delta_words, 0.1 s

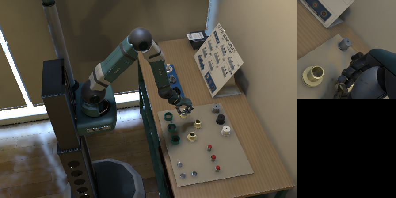R 178 1328 1168, 0 100 0, 97 0 25, 18, tips 15 30 124, 24 62 125, 7 64 125. Base. Camera 1434, -1 72 69, 100 1 0

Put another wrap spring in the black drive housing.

R left 6 down 1 away 61 ccw 7 close 15t501511497i499495498m500495498
